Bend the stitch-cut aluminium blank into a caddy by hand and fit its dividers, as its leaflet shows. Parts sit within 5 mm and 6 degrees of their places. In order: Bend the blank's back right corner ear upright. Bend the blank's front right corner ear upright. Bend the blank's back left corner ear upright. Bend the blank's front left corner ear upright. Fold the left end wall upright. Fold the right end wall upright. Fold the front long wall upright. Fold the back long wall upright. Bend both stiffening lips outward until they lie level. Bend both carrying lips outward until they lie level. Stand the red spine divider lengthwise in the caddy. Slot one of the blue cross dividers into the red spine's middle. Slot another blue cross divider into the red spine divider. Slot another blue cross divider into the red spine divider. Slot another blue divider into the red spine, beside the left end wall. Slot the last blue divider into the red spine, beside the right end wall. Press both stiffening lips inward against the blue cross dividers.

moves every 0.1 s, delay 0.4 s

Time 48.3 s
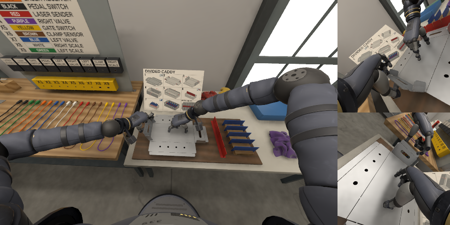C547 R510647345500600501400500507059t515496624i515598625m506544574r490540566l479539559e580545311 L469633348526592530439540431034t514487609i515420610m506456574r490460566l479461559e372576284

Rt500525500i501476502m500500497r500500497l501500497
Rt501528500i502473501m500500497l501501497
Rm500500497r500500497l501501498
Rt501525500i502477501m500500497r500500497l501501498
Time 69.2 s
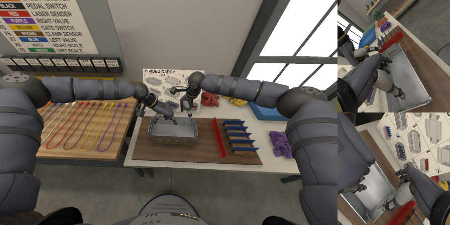C547 R522622357511591461474541587069t515490623i515604624m506543574r490541566l479539560e587557307 L492623341501600501400501504070t515511623i515396624m506456574r490459566l479461560e401549312

R501500502496503499500t500506500i500489500 L499500493504491494500t500488500i500512500e483517491
R499500502496503500500t500503500i500490500 L498500494504490494500t500488500i500511500e475539487
R499500502496503499500t500502500i500495500 L496500494505486493500i500505500
R500500503495503499500t500502500i500496500 L495500494507484492500t500498500i500503500
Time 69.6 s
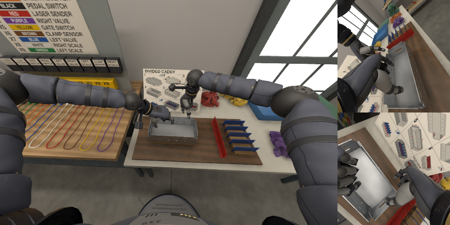C547 R521622357510588453479548585042t515509624i515588626m506543574r490541566l479539560e584558309 L491623339511599511402513482047t515496625i515412625m506456574r490459566l479461560e396541308

R500501503494504499500t500503500i500498500 L495500494508484492500t500498500
R500501502494504499500t500503500i500494499 L496500494507484492500i500505500
R501501503495504499500t500501500i500499500 L497500493507484491500t500499500i500501500
R501501503495504499500 L497500493507484491500t500499500
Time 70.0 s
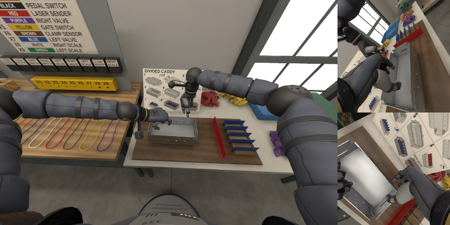C547 R521622358509584447484554583028t515517624i515576626m506543574r490541566l479539560e581558310 L490622336518597519408523467027t515483624i515424625m506456574r490459566l479461560e386555302

R500501503495504499500 L496500493507484492500
R499501502495503499500 L497501492507484492500
R500501502495503499500 L497501492507484492500e505530487
R500501502495503499500 L498500492507484492500e507529489
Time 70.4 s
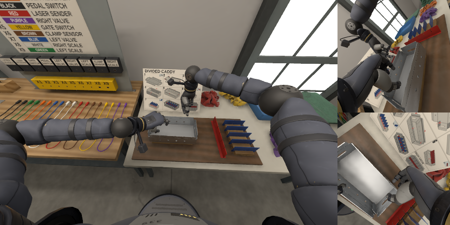C547 R521622359507580440489561579023t515520624i515572625m506543574r490541566l479539560e577559311 L488622334523591534422538450024t515481624i515427625m506456574r490459566l479461560e379575293

R500502502495503499500 L498500493507484491500e510529489
R500503502496503499500 L497501493507484492500e512529489
R500504501497502499500 L497501492507484492500e514529490
R501505501 L498502492507485492500
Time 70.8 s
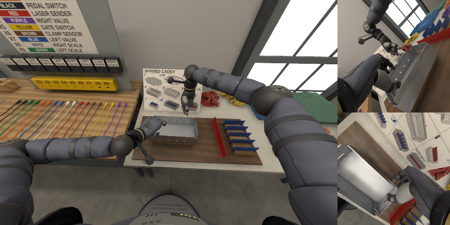C547 R521622360504574433494567574024t515519624i515574626m506543574r490541566l479539560e573560313 L486622331524584548442552437024t515481624i515426625m506456574r490459566l479461560e380589286

R500506501499501500500 L499504494506486493500
R500505500500501500500 L499506495505488495500
R500504500 L499509497503493497500
R501503500 L499510498501497499500
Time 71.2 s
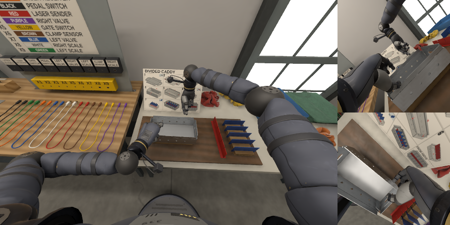C547 R521623361502570429498571570024t515519624i515574626m506543574r490541566l479539560e568561314 L485622329522576561466565432024t515481624i515426625m506456574r490459566l479461560e384601281

L500506499
hold
hold
L500500500
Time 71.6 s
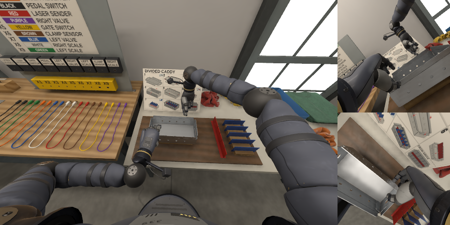C547 R521625361502570428499572570024t515519624i515574626m506543574r490541566l479539560e567562314 L484624327517570570483572432024t515481624i515426625m506456574r490459566l479461560e390610277

hold
R500499500
hold
R500499500
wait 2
R500508498500501500500t500502500i500497500 L500509500500501500500t500497500i500503500
R501517497500502500500t500505500i500494500 L499518500500502500500t500495500i500505500
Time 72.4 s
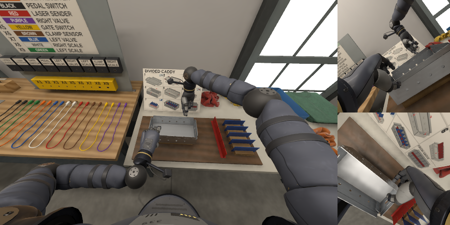C547 R521626361502570428499572570024t515519624i515574626m506543574r490541566l479539560e568563314 L484626327517570570483572432024t515481624i515426625m506456574r490459566l479461560e390611276

R501521497 L499521500t500495500e498500496
R500519499t500504500i500494500 L500519500t500495500i500505500e500502498
R500512500t500504500i500494500 L500512500t500495500i500505500e501502498
Rt500504500i500494500 Lt500495500i500505500e500501499
Rt500504500i500494500 Lt500495500i500505500
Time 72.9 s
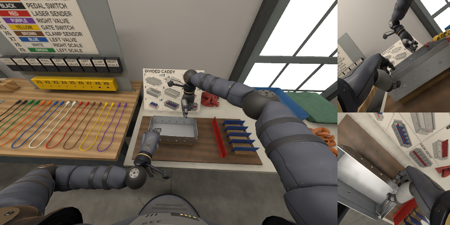C547 R522630360500569428500572569020t515522624i515570626m506543574r490541566l479539560e568564314 L484631327518570569482572433020t515477625i515429626m506456574r490459566l479461560e390611275

Rt500504500i500494500 Lt500495500i500505500
Rt500504500i500494500 Lt500496500i500506500
Rt500505500i501493500 L500500500t499495500i500506500
Rt500499500i501493500 Lt500495500i500501500
